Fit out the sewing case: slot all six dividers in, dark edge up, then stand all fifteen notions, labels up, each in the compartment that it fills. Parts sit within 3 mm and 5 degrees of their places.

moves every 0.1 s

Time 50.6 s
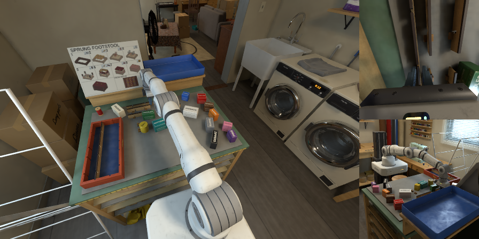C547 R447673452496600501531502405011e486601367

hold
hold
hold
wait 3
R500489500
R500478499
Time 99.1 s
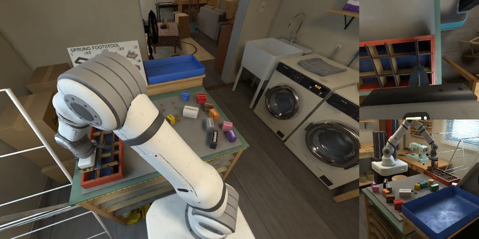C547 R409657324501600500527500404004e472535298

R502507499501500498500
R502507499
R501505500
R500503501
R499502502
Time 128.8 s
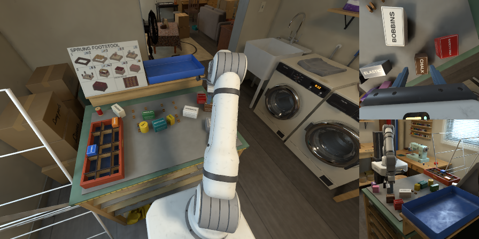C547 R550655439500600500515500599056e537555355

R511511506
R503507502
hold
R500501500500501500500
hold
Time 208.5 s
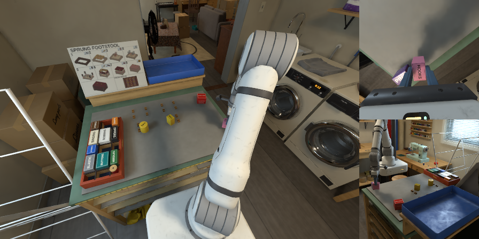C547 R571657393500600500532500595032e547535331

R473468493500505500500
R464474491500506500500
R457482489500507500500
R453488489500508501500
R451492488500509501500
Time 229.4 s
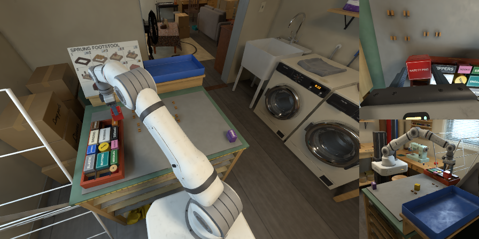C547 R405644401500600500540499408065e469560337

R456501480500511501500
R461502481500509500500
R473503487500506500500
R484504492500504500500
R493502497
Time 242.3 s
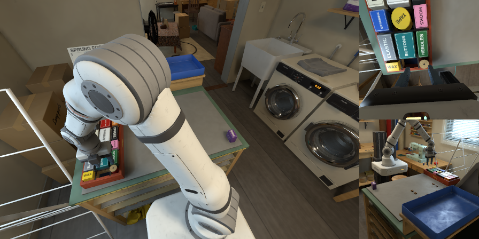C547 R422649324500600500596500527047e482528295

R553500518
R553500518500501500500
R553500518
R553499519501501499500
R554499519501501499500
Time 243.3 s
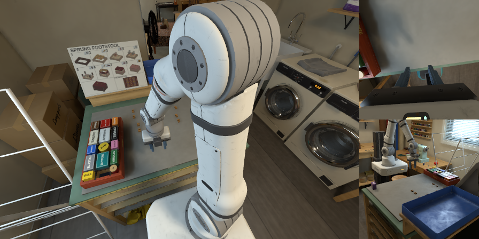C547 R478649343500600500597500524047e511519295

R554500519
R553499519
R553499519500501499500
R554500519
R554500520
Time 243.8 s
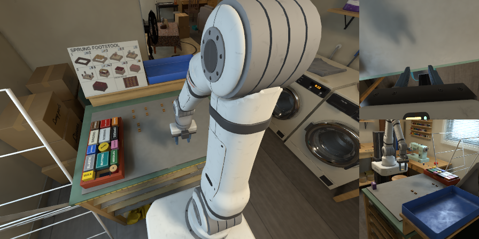C547 R507649352500600500597500523047e520518295

R554500520500501499500
R554500519
R554500519
R554500520501501499500
R554500520
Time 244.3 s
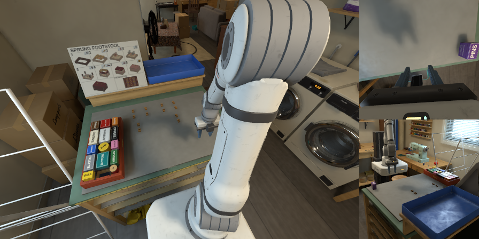C547 R535649362499600500598501521047e528519301

R554500519
R555500519500501499500
R555500520
R554500520
R552503519
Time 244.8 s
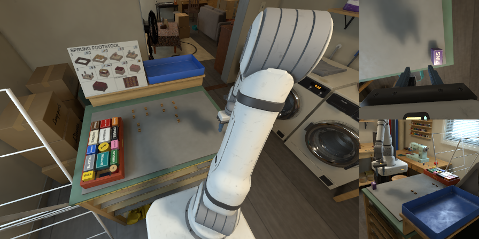C547 R563650371499600500598501520047e538523310

R546510517500501499500
R537517514
R522518509
R509514503
R502508501
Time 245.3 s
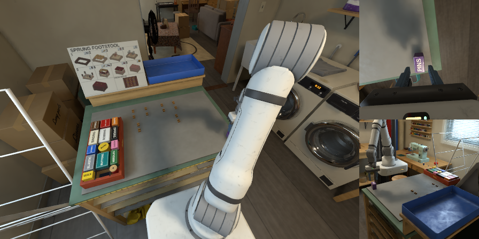C547 R576657376500600500598500519047e548529320

R500504500
hold
hold
hold
R500508500
R500516500
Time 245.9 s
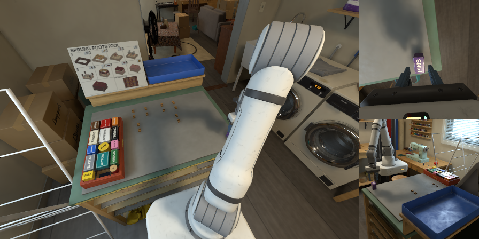C547 R576659376500600500598500519047e548530322

R500517501500501500500
R500513501
R500507500
hold
hold
R500499499500500500482
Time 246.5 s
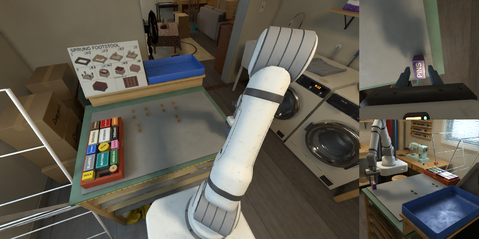C547 R576665376500600500598500518047e550532325

R500500500
hold
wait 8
R500501500
hold
hold
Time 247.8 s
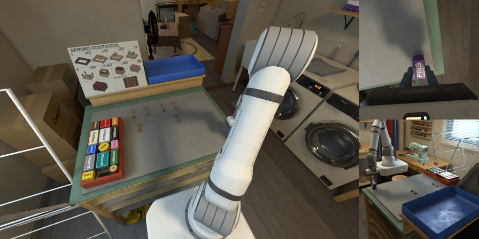C547 R576665376500600500598500519033e550532325

R500490500
R499479499
R493469497500502500500
R485466495500504500500
R474469492500506500500
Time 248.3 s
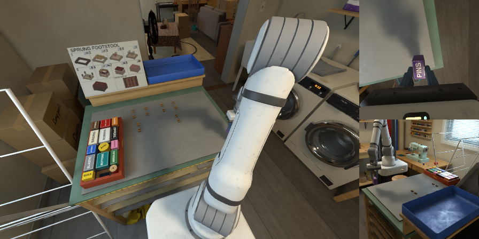C547 R572652375500600500599499515033e545527317

R465475488500508500500
R459481485500510501500
R455487484500512501500
R452492483499513501500
R450495483499513501500
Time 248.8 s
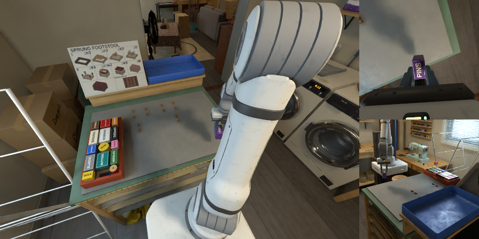C547 R551644368501600500600499496033e533520304

R448498483500513501500
R447500482500513501500
R447500482500513501500
R447500482500513501500
R447500482500514501500
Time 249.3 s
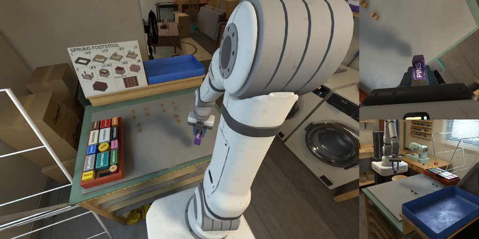C547 R521644357501600500595499470033e525518294

R447500482500514501500
R446500482500514501500
R446500481499513501500
R446500482499513501500
R447500482500514501500
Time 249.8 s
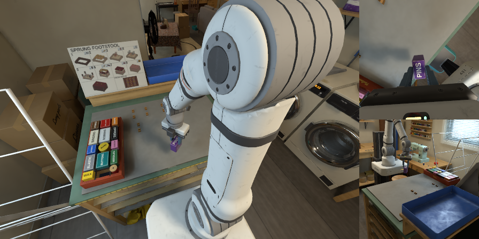C547 R493643347501600500585499447033e520517289

R446501482500514501500
R446500482500513501500
R446500482499513501500
R446500482499514501500
R446501482499514501500
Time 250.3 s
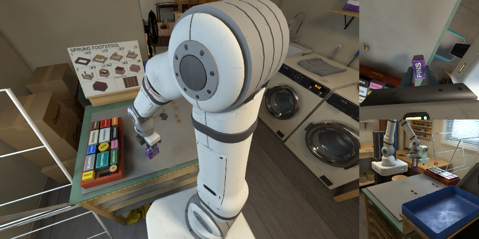C547 R465643338501600500569499428033e512518291

R446500482500513501500
R446500482500513501500
R446500482500514501500
R447501482499514501500
R448501483499513501500
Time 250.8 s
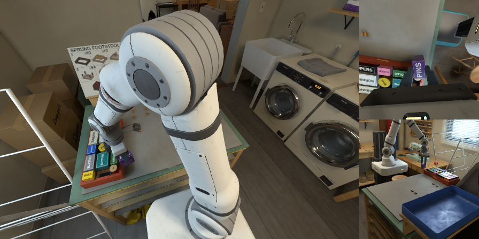C547 R438644328501600500549500413033e498521293

R449501483500512501500
R451501484500512501500
R454501484500512500500
R459502487499511500500
R471503490499507501500
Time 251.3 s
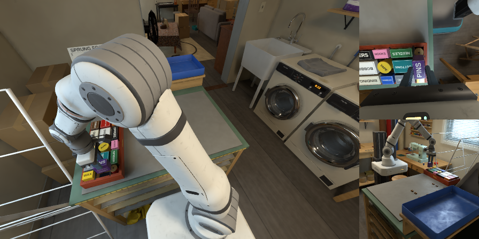C547 R414644320501600500530499405033e483527294

R484503495500504501500
R493502498
R497501499
hold
hold
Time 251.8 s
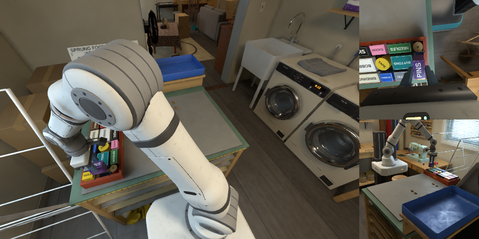C547 R411645319500600500528500404033e479529294

R501509499
R500519499
R500528499
R500529500
R500524500
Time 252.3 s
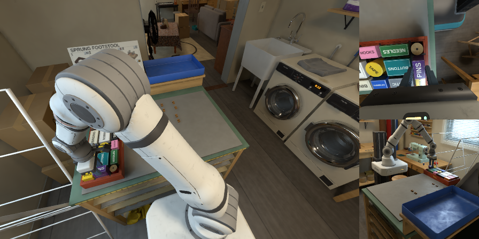C547 R411657319500600500528500404033e474532296

R500516500
R501508500
R501503500500501500510
R500500500500501500509
hold
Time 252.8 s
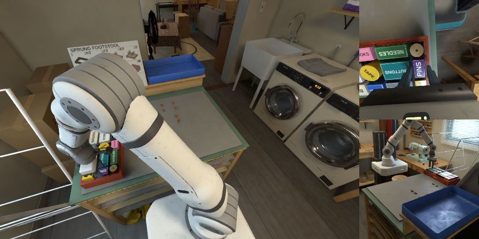C547 R411660319500600500527500404042e471534297

hold
hold
hold
R500491500
R500480500500500500540
R500466500500500500540
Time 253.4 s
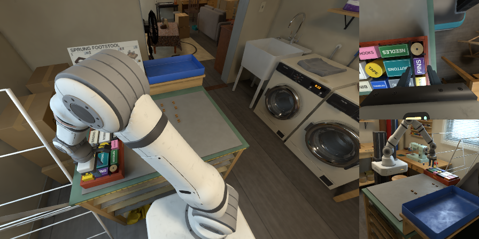C547 R411655319500600500527500404042e474533296

R501456500500500500540
R500450500500500500540
R500449500500500500540
R500453499500500500540
R501459499500500500540
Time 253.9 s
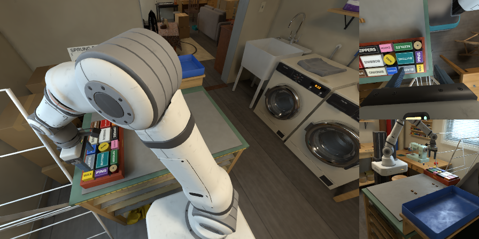C547 R411629319500600500527500404083e486525291

R500471500
R500483501
R499492501
hold
hold
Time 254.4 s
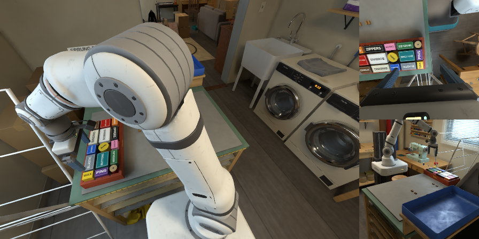C547 R411623319500600500527500404110e490524290

hold
hold
hold
hold
hold
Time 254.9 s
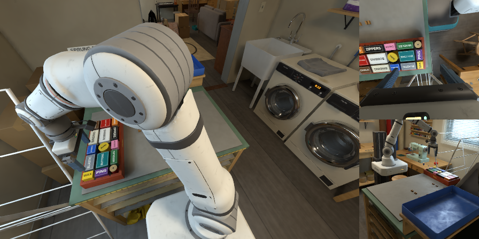C547 R411623319500600500527500404110e490524290

hold
hold
hold
hold
hold
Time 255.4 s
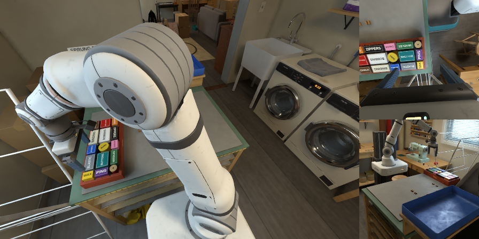C547 R411623319500600500527500404110e490524290

done
